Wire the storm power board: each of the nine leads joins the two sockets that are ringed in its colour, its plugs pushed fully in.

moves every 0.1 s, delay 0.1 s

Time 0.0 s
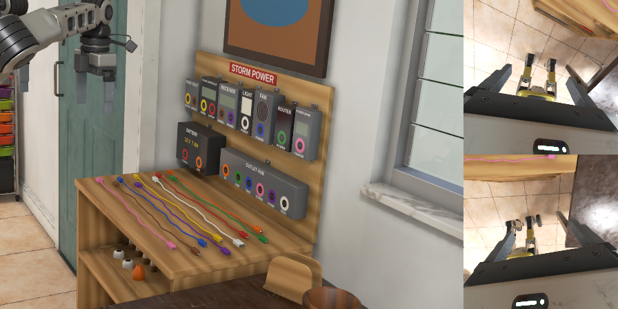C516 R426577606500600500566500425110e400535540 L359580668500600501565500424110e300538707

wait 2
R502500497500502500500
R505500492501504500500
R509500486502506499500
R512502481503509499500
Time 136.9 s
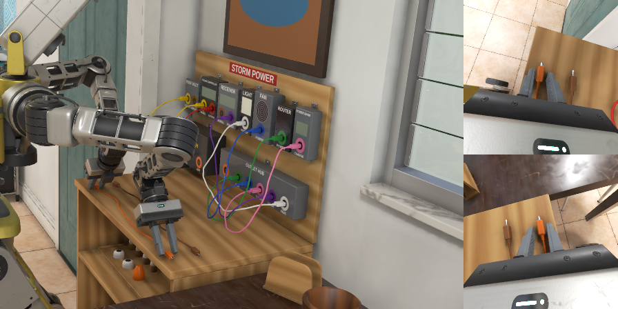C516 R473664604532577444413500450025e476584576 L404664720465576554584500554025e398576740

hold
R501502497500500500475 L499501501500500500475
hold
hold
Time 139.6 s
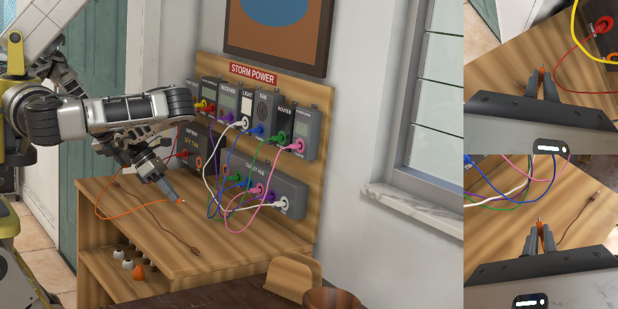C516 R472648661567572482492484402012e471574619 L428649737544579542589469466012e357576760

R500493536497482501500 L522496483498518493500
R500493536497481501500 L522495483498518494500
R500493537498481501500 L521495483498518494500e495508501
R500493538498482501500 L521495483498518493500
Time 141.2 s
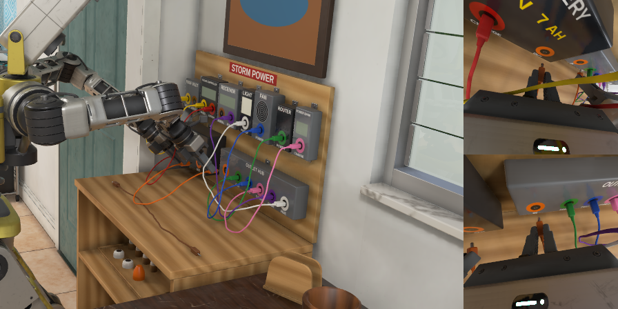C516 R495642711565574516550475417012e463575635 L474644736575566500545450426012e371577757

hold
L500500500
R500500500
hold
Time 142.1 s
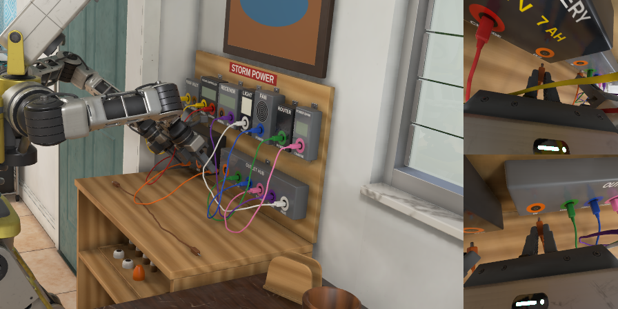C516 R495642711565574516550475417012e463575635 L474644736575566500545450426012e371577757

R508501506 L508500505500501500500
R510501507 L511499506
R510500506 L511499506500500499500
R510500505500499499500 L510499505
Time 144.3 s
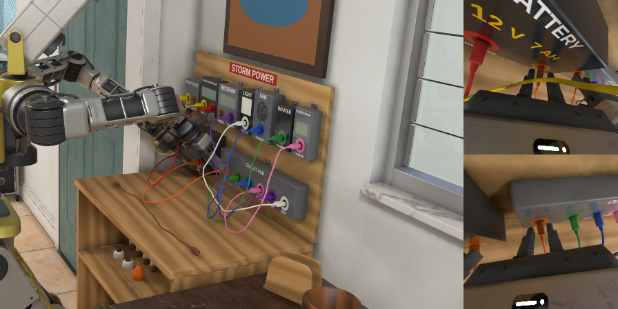C516 R501641715566573516549474417025e460577638 L479643740576565501544450425025e375575755

R466487484 L464489485e469496510
R458491478 L457492477
R454494474 L453494473
R453495473 L451494473499500501500
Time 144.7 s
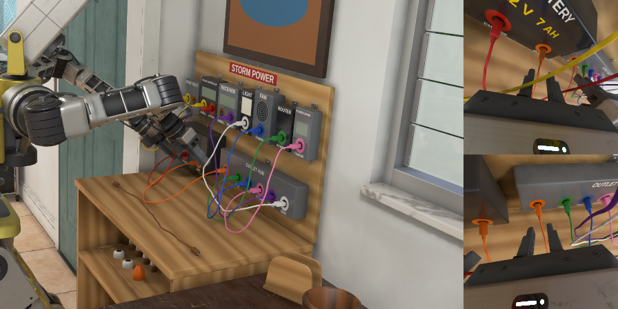C516 R487636709566573517550474417025e463570633 L465638734576565501544450425025e362574759

R453496473 L451495472
R455496473 L454496473500499501500
R465498471500504501500 L464500480500495502500e485504501
R477502469501509500500 L476504489501490504500e503501500
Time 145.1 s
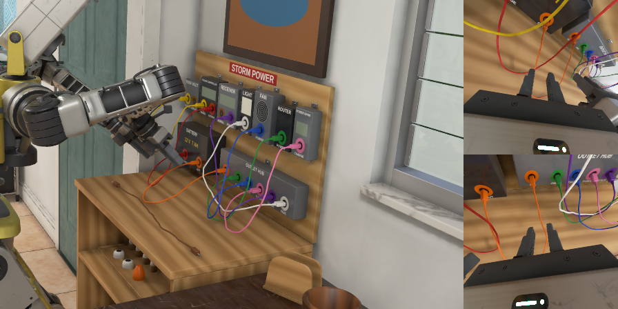C516 R468633697567573517550474417025e463563630 L445636722576565502545450426025e347578761

R492506467502514500500 L487507496501486506500e518499499
R502509465503517500500 L493508500501483507500
R506510464503519500500 L496508502501482507500
R506511464503519499500 L496509502502482507500
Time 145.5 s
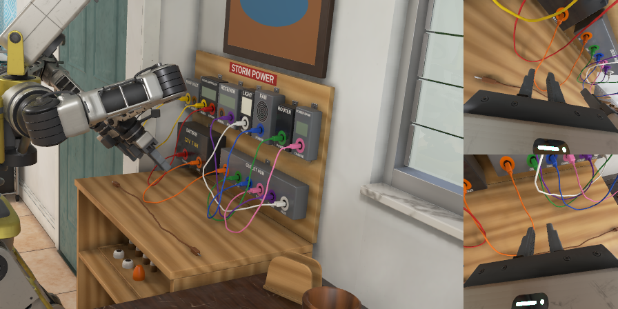C516 R463635683569572507534477409025e465563627 L438638719569570516562454436025e352578761

R506510464503519499500 L496509503502481507500
R506510464503519499500 L496508503502481506500
R506510465503519500500 L495509502501482506500
R506510465503518500500 L495509501501482507500
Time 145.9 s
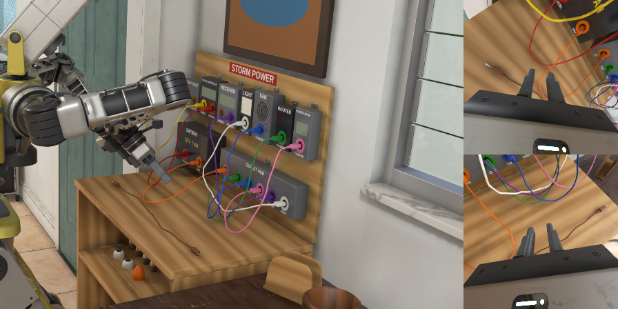C516 R466639667569572491507482402025e468566622 L436641720555576535581462455025e367579758

R506509465503518499500 L495508501501482507500
R505510464503518499500 L495507501502482507500
R504510465503519499500 L494508502502481507500
R505510465503519499500 L494508501501481506500
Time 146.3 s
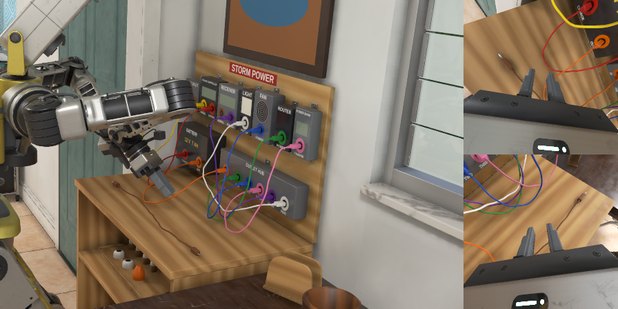C516 R469644652565572477480487403025e472570615 L434645721536580548593471478025e379580754

R505510465503518499500 L494508500501482506500
R504510465503518500500 L494507500501482507500e519503488
R504510465503519500500 L494507500502482507500
R504510465503519499500 L494507500502482507500
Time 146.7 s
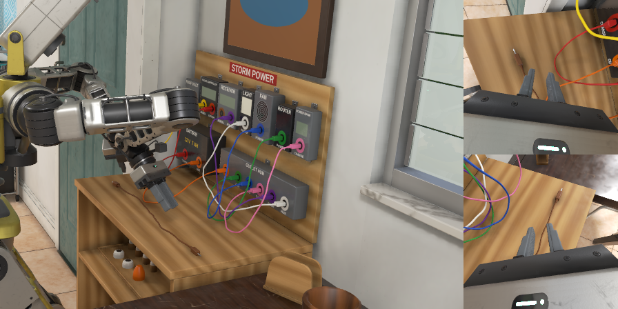C516 R471648637558573463454491411025e475573605 L431648721513582556598481504025e387583749

R504510466504518499500 L494508499501482506500
R504510466504518499500 L494507499501482506500
R504510466503518499500 L494507499501481506500
R505510468503518499500 L494507499501481506500
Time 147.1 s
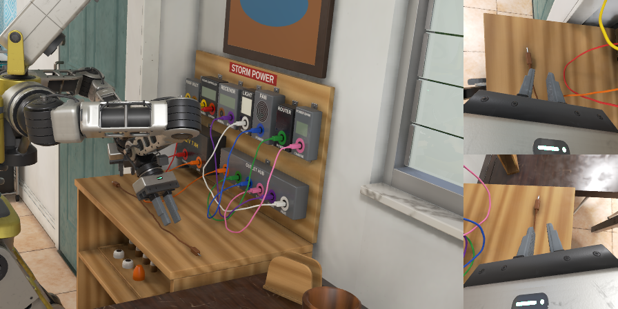C516 R473652623547575453432497427025e477576592 L428651721490581558595490530025e393587745

R510509475503516499500 L494507499501482507500
R516508485502513500500 L493507500502483506500
R523506499501507500500 L492508504501487504500
R526504510 L490509509500492503500
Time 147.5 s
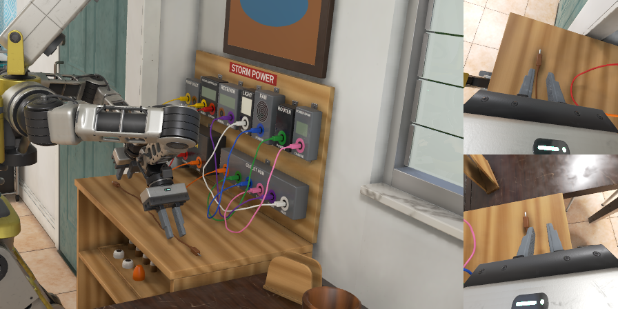C516 R478656612535576446417500445025e477579581 L426654720467578554584498555025e396591741

R519502511 L492507509
R510501506 L495504506
L498501502
hold
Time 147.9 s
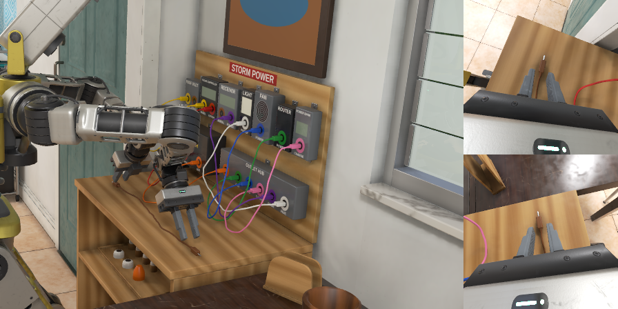C516 R486657615534577445415500447025e477579584 L422657723461577551580500561025e394593743

R500500500500500500500
R500500500
R500501500 L500501501
R501506499 L499506503e502496499
R502511497500501500500 L498511505501501500500e502494499
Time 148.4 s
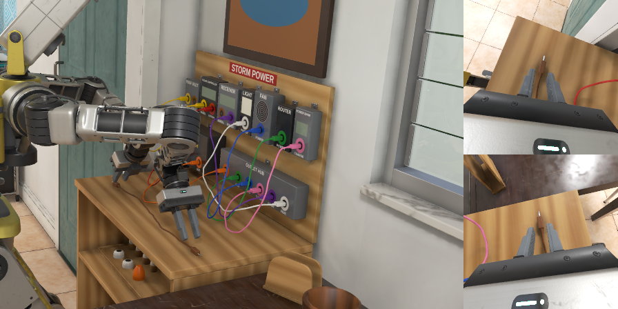C516 R486658615534577446415500447025e477579584 L422658724461577551580500560025e394593743

R503514494 L497513507501502500500e502493499
R504514492500501500500 L496512509500502500500e501493500
R505510490500501500500 L495509510e498493503
R505506491 L494505509500501500500e495497505
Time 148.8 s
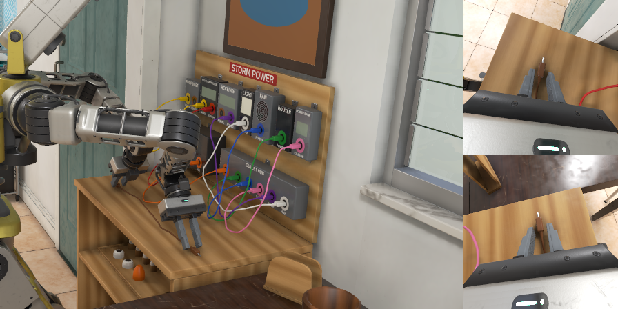C516 R487663613533576445415500448025e477582583 L421663727462576552581500559025e395590743

R503502494 L496502506
hold
hold
R501502498500500500475 L499502500500500501475
